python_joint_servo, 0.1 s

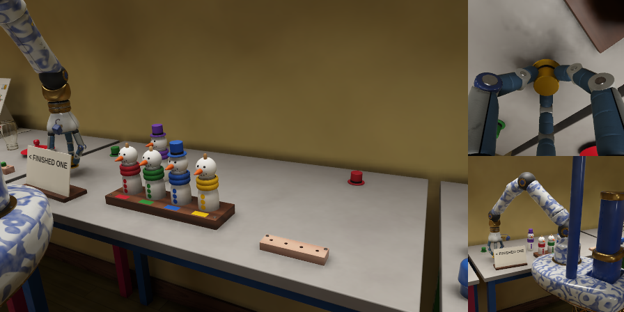R joints -16 40 -7 98 6 42 -75, 540 90 51, 0 -1 -100, 15 99 -1, 24, tips 0 -19 146, 17 10 146, -18 11 146. Torso joints 473. Base. Camera -455 -538 392, 94 12 -31, 11 -99 -4
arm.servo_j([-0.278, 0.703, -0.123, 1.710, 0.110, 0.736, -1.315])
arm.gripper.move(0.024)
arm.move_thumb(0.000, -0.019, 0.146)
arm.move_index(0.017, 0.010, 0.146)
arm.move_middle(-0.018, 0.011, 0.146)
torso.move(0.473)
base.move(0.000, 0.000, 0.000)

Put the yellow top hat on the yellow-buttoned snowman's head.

arm.servo_j([-0.270, 0.611, -0.163, 1.756, 0.124, 0.786, -1.352])
arm.gripper.move(0.010)
arm.move_thumb(0.000, -0.007, 0.141)
arm.move_index(0.004, 0.002, 0.139)
arm.move_middle(-0.004, 0.002, 0.139)
